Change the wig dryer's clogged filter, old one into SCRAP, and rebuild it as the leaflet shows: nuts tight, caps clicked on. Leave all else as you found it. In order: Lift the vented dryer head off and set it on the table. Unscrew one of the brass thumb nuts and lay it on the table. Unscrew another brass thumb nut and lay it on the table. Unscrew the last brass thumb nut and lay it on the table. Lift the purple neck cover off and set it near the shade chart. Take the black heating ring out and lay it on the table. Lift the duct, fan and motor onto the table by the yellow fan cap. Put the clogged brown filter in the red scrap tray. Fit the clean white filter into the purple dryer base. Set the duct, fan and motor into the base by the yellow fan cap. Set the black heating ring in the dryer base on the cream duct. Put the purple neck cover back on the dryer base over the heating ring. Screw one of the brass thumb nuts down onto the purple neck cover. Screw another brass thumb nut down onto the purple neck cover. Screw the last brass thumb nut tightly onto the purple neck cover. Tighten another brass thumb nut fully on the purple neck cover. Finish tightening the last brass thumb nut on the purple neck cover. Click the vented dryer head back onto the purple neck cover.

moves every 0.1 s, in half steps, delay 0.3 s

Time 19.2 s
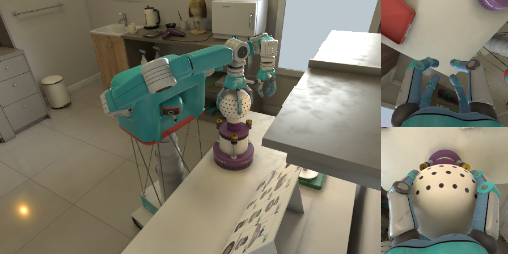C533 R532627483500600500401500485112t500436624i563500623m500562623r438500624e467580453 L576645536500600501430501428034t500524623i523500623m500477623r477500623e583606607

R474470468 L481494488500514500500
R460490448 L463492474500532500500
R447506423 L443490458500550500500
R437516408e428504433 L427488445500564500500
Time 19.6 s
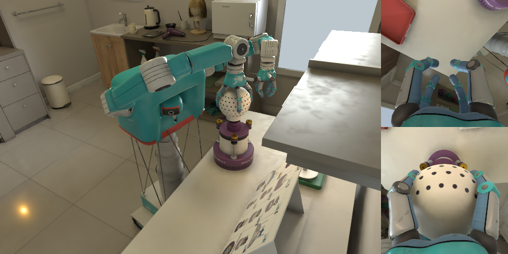C533 R531623481500600500401500486112t500436624i563500623m500562623r438500624e464578451 L575644536500600501429501430034t500524623i523500623m500477623r477500623e584606605

R433532404 L413486437500576500500e501490410
R432548406498500499500 L404484432500584500500e492476402
R435560410i434501483m501433481r565501483 L403484429498586499500e483480392
R438566413 L403484429498586499500e474480393
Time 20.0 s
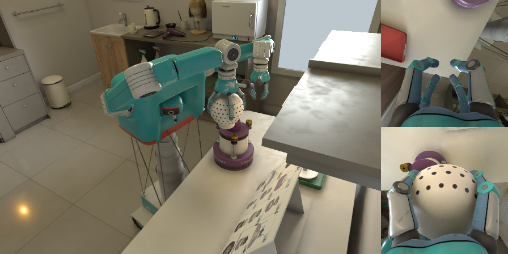C533 R519625463500600500401500486112t500436624i563500623m500562623r438500624e449580437 L562643526500600501407501464034t500524623i523500623m500477623r477500623e585606589

R441568416 L405484430500586500500e464476395
R441568416 L404484432500586500500e457482397
R439566415i434501483m501433481r565501483 L409484436500580500500
R439568415i434501483m501433481r565501483 L420488442500570500500e453490419
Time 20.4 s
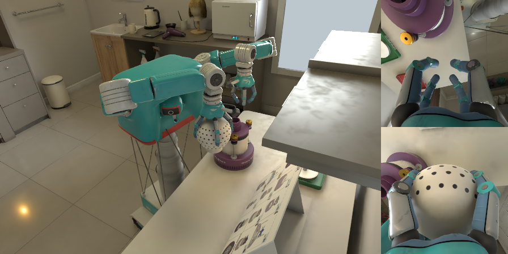C533 R506640444500600500401500485112t500436624i563500623m500562624r438500624e433587425 L542640510501600500404501527034t500524623i523500623m500477623r477500623e580601566

R441568416i434501483m501433481r565501483 L438502456497556501500e459482445
R439568420i434501483m501433481r565501483 L456518470497540501500
R448568430497500501500i434501483m501433481r565501483 L476530484500522500500
R460570443i434501483m501433481r565501483 L490534494500510500500
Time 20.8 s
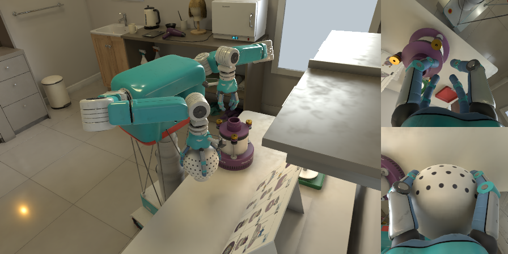C533 R493655425500600500401500485112t500436624i563500623m500562624r438500624e419596418 L523638496501600500434500575034t500524623i523500623m500477623r477500623e570598548

R478560468i434502483m501433481r565502483 L498520499
R491544490i434502483m501433481r565502483 L499504504
R496522499i434502483m501433481r565502483
Ri434502483m501433481r565502483
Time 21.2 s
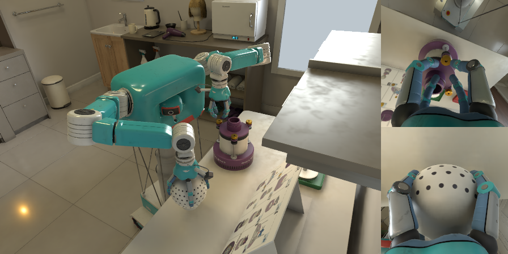C533 R483671411500600500401500485112t500436624i563500623m500562624r438500624e412603415 L519644493501600500446500584034t500524623i523500623m500477623r477500623e569601545

R499496502i434502483m501433481r565502483
Ri434502483m501433481r565502483
Ri434502483m501433481r565502483
Ri434502483m501433481r565502483
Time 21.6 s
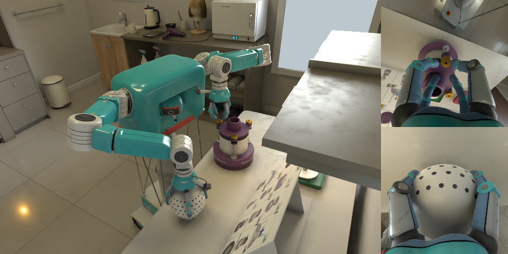C533 R483676410500600499401500485112t500436624i563500623m500562624r438500624e412605415 L519645493501600500446501584034t500524623i523500623m500477623r477500623e569601545

R499494502i434502483m501433481r565502483
Ri434502483m501433481r565502483
R499494502i434502483m501433481r565502483
Ri434502483m501433481r565502483
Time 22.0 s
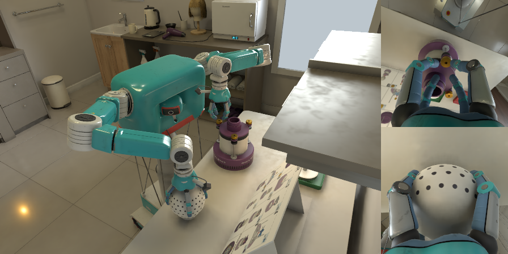C533 R483676410500600499401500485112t500436624i563500623m500562624r438500624e412605415 L519645493501600500446501584034t500524623i523500623m500477623r477500623e569601545

Ri434502483m501433481r565502483
Ri434502483m501433481r565502483
R499498502i434502483m501433481r565502483
R499502502i434502483m501433481r565502483
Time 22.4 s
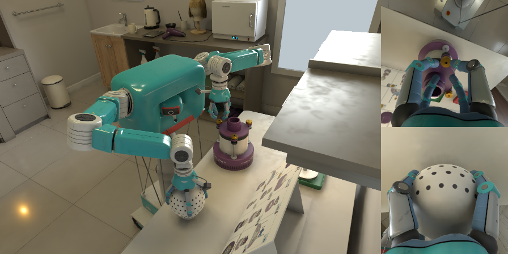C533 R483675410500600499401500485112t500436624i563500623m500562624r438500624e412605415 L519645493501600500446501584034t500524623i523500623m500477623r477500623e569601545

R499504502i434502483m501433481r565502483
R499506502i434502483m501433481r565502483
R499506502i434502483m501433481r565502483
R497504501i434502483m501433481r565502483
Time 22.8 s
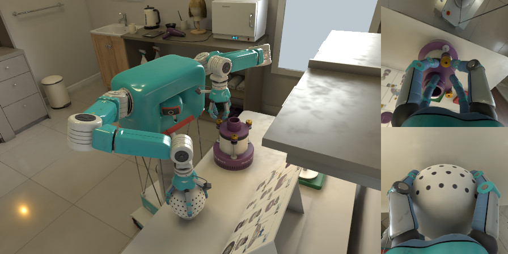C533 R483676410500600499401500485112t500436624i563500623m500562624r438500624e412605415 L519645493501600500446501584034t500524623i523500623m500477623r477500623e569601545

R499496502i434502483m501433481r565502483
R497496501i434502483m501433481r565502483
Ri434502483m501433481r565502483
Ri434502483m501433481r565502483
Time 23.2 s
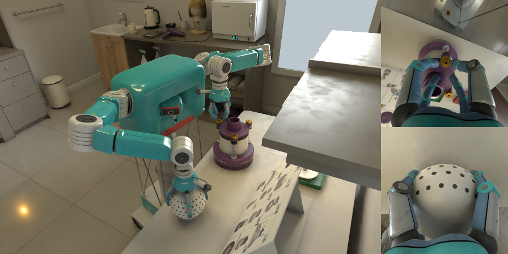C533 R483677410500600499401500485112t500436624i563500623m500562623r438500624e413606415 L519645493501600500446501584034t500524623i523500623m500477623r477500623e569601545

Ri434502483m501433481r565502483
Ri434502483m501433481r565502483
Ri434502483m501433481r565503484 L499498502500502500500
Ri434503483m502433481r565503484 L499500504500524500500
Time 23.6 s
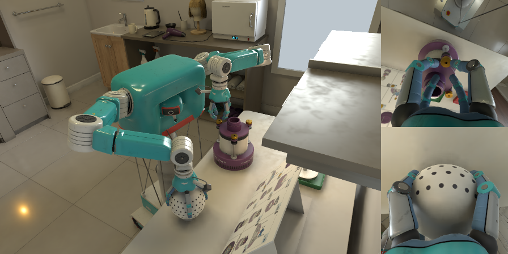C533 R483677410500600499401500485112t500436624i563500623m500562624r438500624e412606415 L519645493501600500446501584034t500524623i523500623m500477623r477500623e569601545

Ri434503483m502433481r565503483 L497504503500552500500
Ri434503483m502433481r565503483 L497508503500572500500
Ri434503483m502433481r565503484 L496510505498584499500
Ri434503483m502433481r565503484 L496510505499588497500
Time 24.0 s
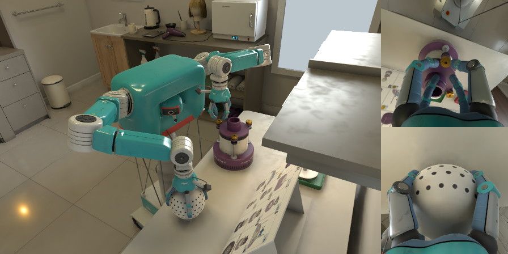C533 R483677410500600499401500485112t500436624i563500623m500562624r438500624e412606415 L519645493500600500457500590034t500524623i523500623m500477623r477500623e569602545

Ri434503483m502433481r565503484 L496508505501584498500
Ri434503483m502433481r565503484 L497508503500564500500
Ri434503483m502433481r565503484 L499512504500540500500
Ri434503483m502433481r565503484 L499514502500518500500
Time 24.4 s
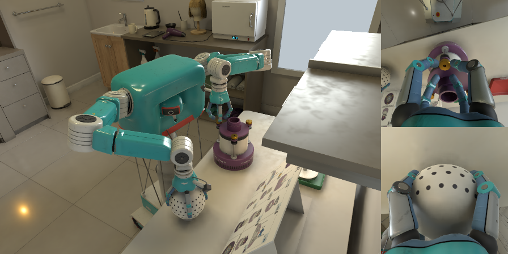C533 R483677410500600499401500485112t500436624i563500623m500562624r438500624e412606415 L518648494500600499517501598034t500524623i523500623m500477623r477500623e570608544

Ri434503483m502433481r565503484 L497516501500506500500
Ri434503483m502433481r565503484 L497512501
Ri434503483m502433481r565503484
Ri434503483m502433481r565503484
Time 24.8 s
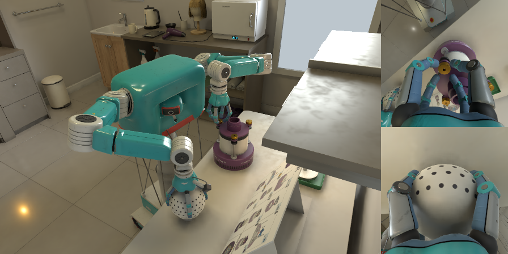C533 R483677410500600499401500485112t500436624i563500623m500562624r438500624e412605415 L518651494500600499542501591034t500524623i523500623m500477623r477500623e570611543

Ri434503483m502433481r565503484
Rt500540498i442502489m502441487r557502489 Lt500497500i497500500m500503500r502500500
Rt500517502i474501501m501473501r525501501 Lt500495500i495500500m500505500r505500500
Rt500499500i501500500m500501500r500500501 L501498503t500495500i495500500m500505500
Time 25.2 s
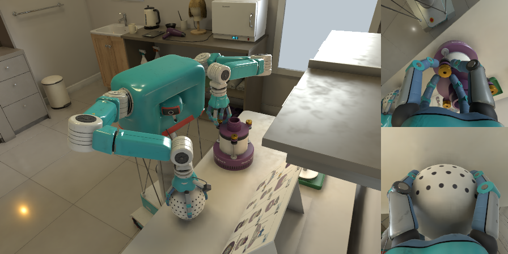C533 R483677410500600499401500485112t500436624i563500623m500562624r438500624e412606415 L518652494500600499542501591034t500524623i523500623m500477623r477500623e570611543

Rt500498500i502500500m500502500r498500500 Lt500495500i495500500m500505500r505500500
Rt500498500i502500500m500503500r498500500 L499498502t500495500i495500500m500505500r505500500
Rt500498501i503500501m500503501r498500501 Lt500495500i494500500m500501500r505500500
Rt500491499i510500499m500510499r490500499 Lt500498499i496500498m500504498r503500498
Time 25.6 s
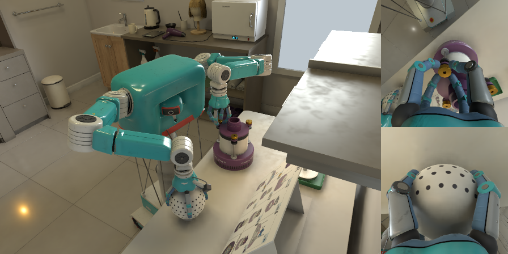C533 R483677410500600499401500485116t500434623i565500623m500564623r435500623e412605415 L518652494500600499542501591025t500519623i519500623m500481623r481500623e571611544

Rt500489497i513500496m500511497r488500496 L497498501500498500500t500493496i489500494m500512494r511500494
Rt500493497i509500496r492500497 L497498501500496500500t500488493i482500490m500519490r518500490
Ri502500498 L499498502500492500500t500486492i480500489m500520489r520500489
Rm500502499 L499496502500488500500t500487493
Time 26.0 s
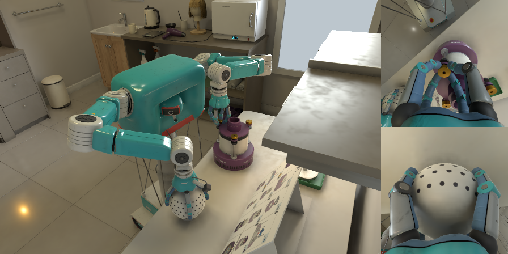C533 R483677410500600499401500485126t500427623i574500623m500572623r428500623e412605415 L518652494500600499542501591022t500517624i518500624m500482623r483500623e571611543

L497496501500474500500r518500490
L497496501500458500500
R499482502 L497496501500430500500e497478503
R499462502 L497496501500402500500
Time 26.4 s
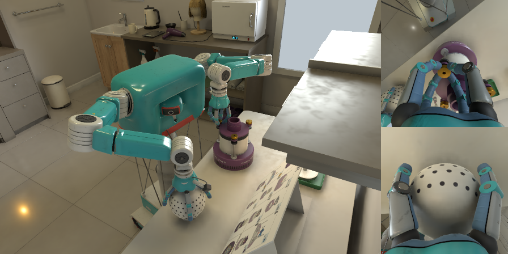C533 R483677410500600499401500485126t500422620i578500620m500577621r423500621e412605415 L518652494500600500535500594019t500516623i516500623m500483623r484500623e570611543

R497448501 L499496502500386500500
R497446501 L500496500500384500500
R499440502 L500496500500384500500
R499432502500502500500 L500496500499384502500
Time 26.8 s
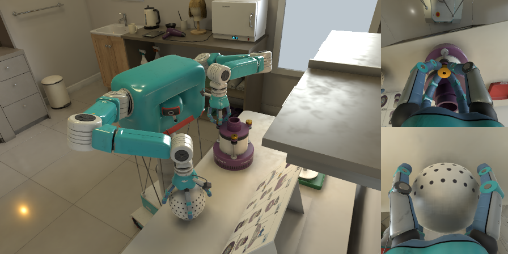C533 R483672410500600499401500485126t500422620i577500620m500577621r423500621e411603416 L518652494500600500476500597019t500516623i516500623m500483623r484500623e570607544

R502430505500512500500 L500496500499384502500
R504430510500526500500e504468510 L500496500500384500500
R511446522502554501500e511468511 L499496502500382500500
R517466533502582501500 L499494502500384500500
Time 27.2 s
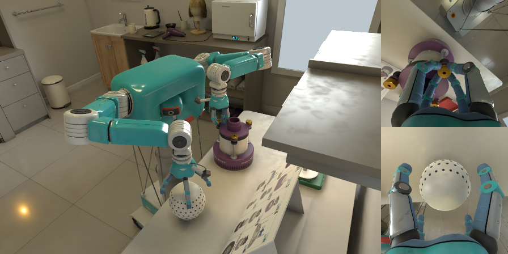C533 R483659410500600499401500487126t500422620i577500620m500577621r423500621e411599417 L518652494500600500411500545019t500516623i516500623m500484623r484500623e570603545

R521478539500600500500 L500494500500384500500
R522482541500608500500 L499496502500382500500e493468508
R524484542500610500500 L499494502499382502500
R524484542502610501500 L499494502499384502500
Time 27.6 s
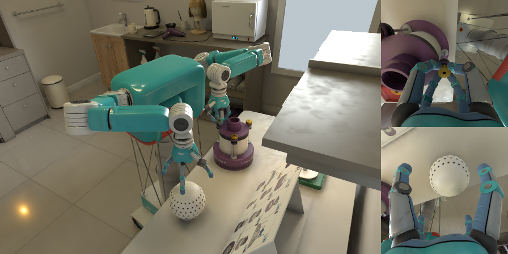C533 R486650415500600500406500533126t500422620i577500620m500577621r423500621e414593419 L518652494500600501408501461019t500516623i516500623m500484623r484500623e568598546

R522486541502608501500 L499494502500384500500
R521486539500604500500e526472517 L497494501500384500500
R517486533500588500500 L497494501500384500500
R514488525500566500500 L497494501499384502500e486468507
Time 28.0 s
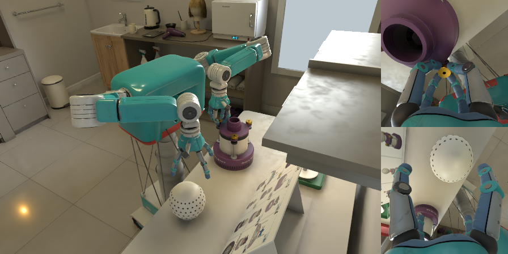C533 R491647424500600500460500592126t500422620i577500620m500577621r423500621e419588421 L518652494500600501471501404019t500516623i516500623m500484623r484500623e567592548

R506492513500538500500 L497494501499384502500
L497494501499382502500
R499498502500502500500 L497494501502384501500
L497494501502384501500
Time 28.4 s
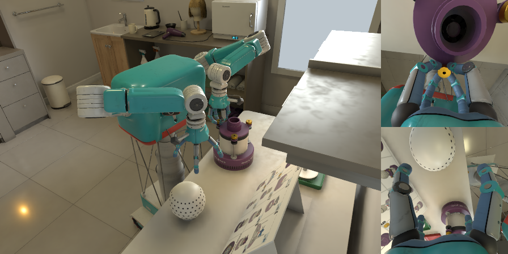C533 R495645430500600500517500599126t500422620i577500620m500577621r423500621e423584424 L518652494499600500554501416019t500516623i516500623m500483623r484500623e564586549

R497498501 L496494500499384502500e477462508
L496494500499386502500m500518491
L496494500500424500500
L496494500500468500500
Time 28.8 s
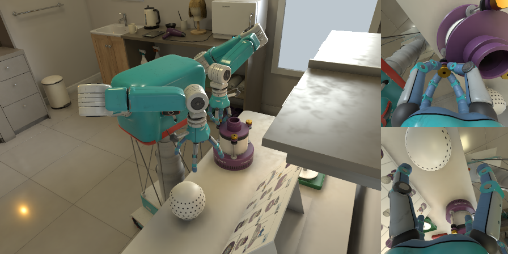C533 R495645430499600500520500598126t500422620i577500620m500577621r423500621e423584424 L518652494499600500599501488019t500516623i516500623m500484623r484500623e560579551

hold
hold
Rt500504502m500498501r503500501 L496494500500508500500t500489494i484500491m500515492r516500491
Rt500512503i492500504m500489503r511500503 L496494500500516500500t500495498i493500497m500507497r507500497
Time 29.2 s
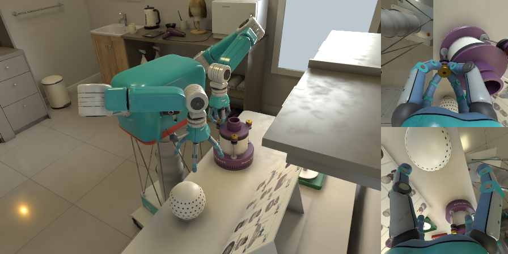C533 R495645430499600500519500598126t500422620i577500620m500577621r423500621e423584424 L518652494499600500594501533019t500516623i516500623m500484623r484500623e558576551

Rt500513502i491500503m500488502r512500502 L496494500498534499500t500501500i501500500m500499500r499500500
Rt500508501i491500502r511500501 L497494501498552499500t500502500i502500500m500498500r498500500
Ri488500501m500487500r513500500 L497496501500580500500t500502500i502500500m500497500r497500500
Ri487500500m500487500r512500500 L497498501501604498500t500503500i503500500m500496500r497500500
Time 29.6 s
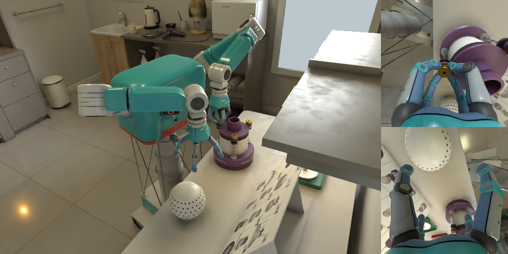C533 R495645430499600500519500598126t500430623i574500622m500571622r429500623e423584424 L518652494499600500597501526020t500517623i517500623m500483623r484500623e559577551

Rt500507500i488500500m500487500r512500500 L499498502499612497500t500502499
Rt500508500i488500500m500487500r512500500 L499498502498614499500i503500500r498500500
Rt500509500i488500500m500487500r512500500 L499498502500616500500t500501500r498500500
Rt500508500i488500500m500488500r512500500 L500498500501616498500m500499500
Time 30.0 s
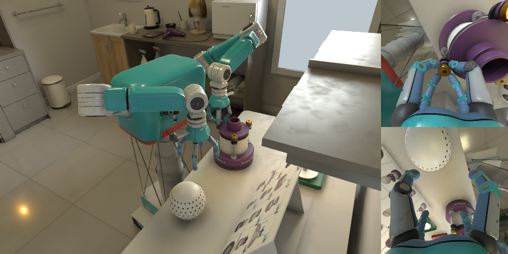C533 R495645430499600500519500598107t500435623i559500623m500556623r444500623e423584424 L518652494499600500593501463028t500521623i520500623m500480623r480500623e563583550

Rt500509500i488500500m500488500r512500500 L500498500499614497500
Rt500509500i488500500m500488500r512500500 L499498502499616497500t500501500e509522495
Rt500510500i488500500m500488500r512500500 L499498504501614498500
Rt500509500i488500500m500488500r512500500 L497498501500614500500
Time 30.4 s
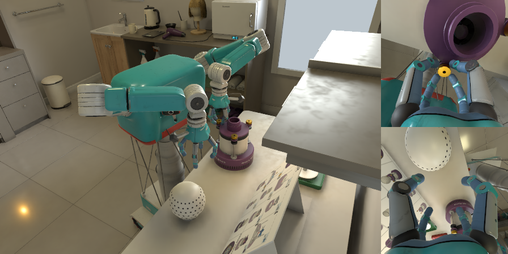C533 R495645430499600500519500598081t500447623i546500623m500542623r458500623e423584424 L518652494499600501533501405031t500522623i523500623m500478623r478500623e566590548

Rt500512500i488500500m500495500r507500500 L499498502500614500500
Rt500512500i493500500m500495500r505500500 L499498502499614497500
Rt500512500i495500500m500496500r504500500 L501498498499614497500i502500500
Ri498500500m500499500r502500500 L500498500500614500500
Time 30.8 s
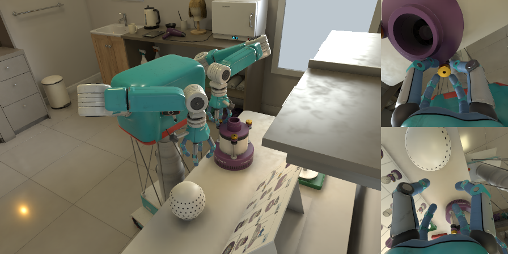C533 R495645430499600500519500598056t500459623i532500623m500528623r471500623e423584424 L518652494500600501450501414032t500523623i522500623m500478623r478500623e568595547

Rt500504499i491500498m500492498r509500498 L499498502500614500500e504520495
Rt500504500i498500500m500499500r501500500 L499498504501614498500
Rt500504499i496500499m500495499r504500499 L497498501501614498500
Rt500510497i490500496m500490496r510500496 L497498501500614500500
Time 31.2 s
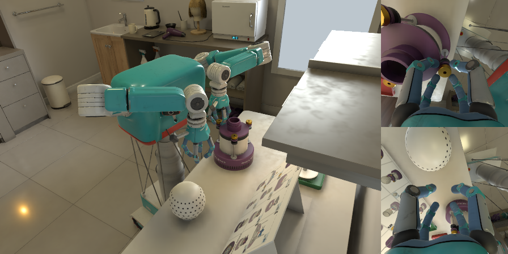C533 R495645430499600500519500598040t500472623i526500623m500525623r476500623e423584424 L518652494500600500402500481032t500523623i523500623m500478623r478500623e569600546

Rt500502500i502500501m500502501r498500501 L499498502500614500500
L500498500498616499500
Ri506500502r493500502 L500498500500614500500m500498500
L499496502501616498500e501516496
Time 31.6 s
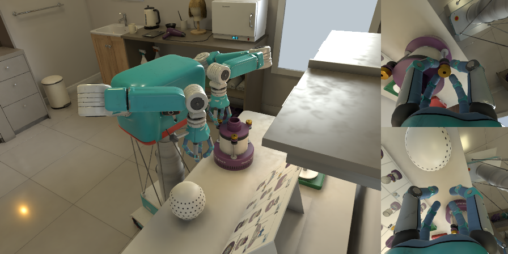C533 R495645430499600500519500598025t500479622i518500621m500517621r483500621e423584424 L518652494500600500421500562030t500523623i523500623m500479623r478500623e570605545

Rm500501500 L499498502499614497500
L497498501498606499500
L497498501500568500500
hold
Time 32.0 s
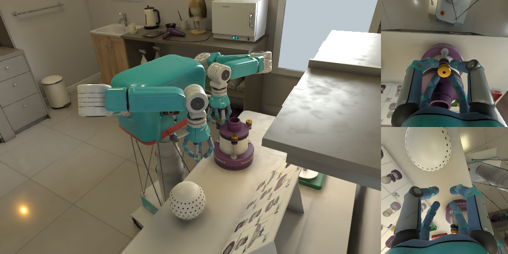C533 R495645430499600500519500598033t500477623i523500623m500523623r477500623e423584424 L518652494500600499495501600032t500523623i523500623m500477623r478500623e570609544

hold
hold
Lt500495500i495500500m500504500r505500500
L499496502500496500500
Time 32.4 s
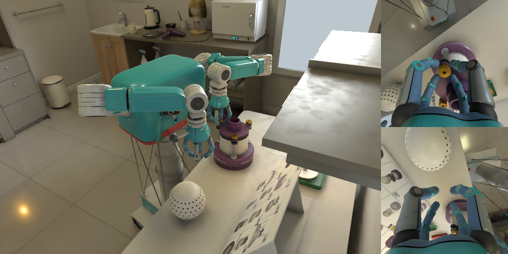C533 R495645430499600500519500598033t500477623i523500623m500523623r476500623e423584424 L518652494500600499535501594033t500523623i523500623m500477623r478500623e570611543

L499496502500490500500t500495500i495500500m500504500r505500500
L499496502500484500500t500495500i495500500m500505500r505500500
L497498501500472500500t500495500i495500500r506500500
L497498501500454500500t500499500i499500500m500501500r502500500
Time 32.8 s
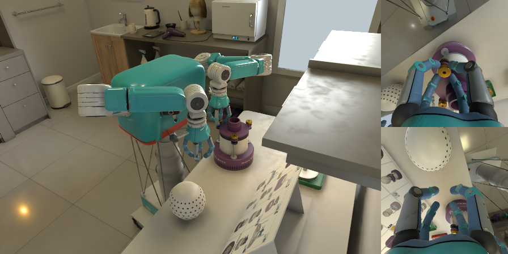C533 R495645430499600500519500598033t500477623i523500623m500523623r476500623e423584424 L518652494500600499532501595025t500518623i519500623m500480623r482500623e570611544

L497498501500424500500t500494497i492500496m500507496r509500495
L497498501500398500500t500489493i484500491m500515492r517500490e497478503
L497498501500386500500t500486492i480500488m500519489r521500487
L497496501499384502500m500518491r520500489
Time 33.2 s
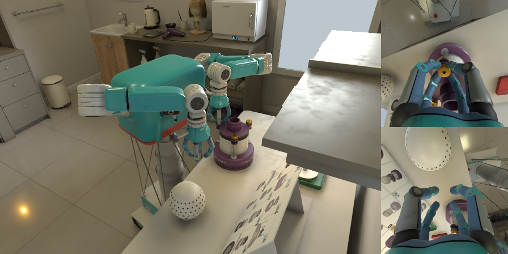C533 R495645430499600500519500598033t500477623i523500623m500523623r476500623e423584424 L518652494500600499496501600022t500517624i517500624m500482623r483500624e570609544

L500496500499384502500i481500490m500518491
L500496500500384500500
L499496502500384500500e495470507
L499496502499384502500
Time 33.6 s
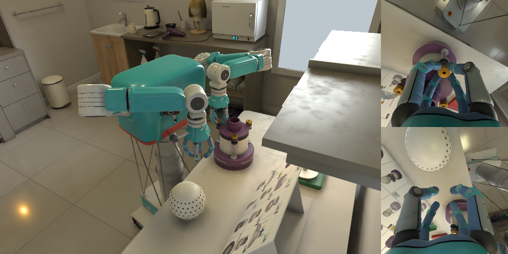C533 R495645430499600500519500598033t500477623i523500623m500523623r476500623e423584424 L518652494501600500422500562019t500516623i516500623m500483622r484500623e570605545

L499496502499384502500
L499496502500384500500
L499496502500384500500
L499494502500382500500
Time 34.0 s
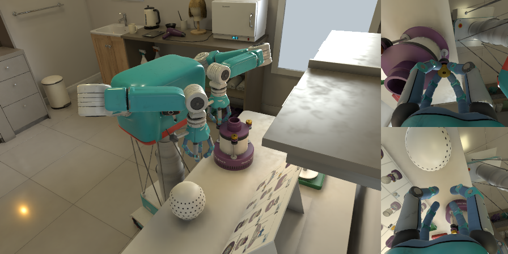C533 R495645430499600500519500598033t500477623i523500623m500523623r476500623e423584424 L518652494500600500402500481019t500516623i516500623m500483622r484500623e569599546

L499496502499384502500e493472508
L499496502499384502500
L499494502500384500500
L497494501502384501500
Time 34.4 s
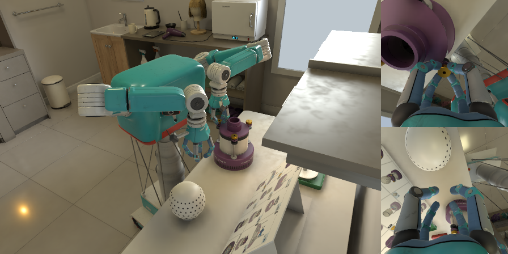C533 R495645430499600500519500598033t500477623i523500623m500523623r476500623e423584424 L518652494500600501451501413019t500516623i516500623m500483622r484500623e568594547

L497494501499384502500
L497494503499384502500e487466510
L497494503500384500500
L497494503500384500500
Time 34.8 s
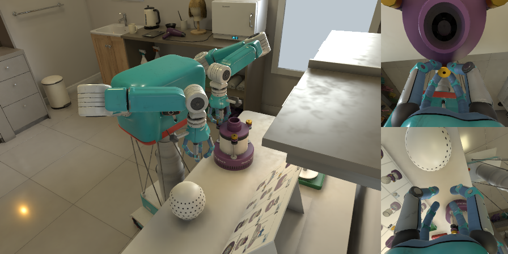C533 R495645430499600500519500598033t500477623i523500623m500523623r476500623e423584424 L518652494499600501534501406019t500516623i516500623m500483622r484500623e566589549

L497494503499386502500
L495494502499384502500
L496494500501384503500e476464507
L496494500501392503500
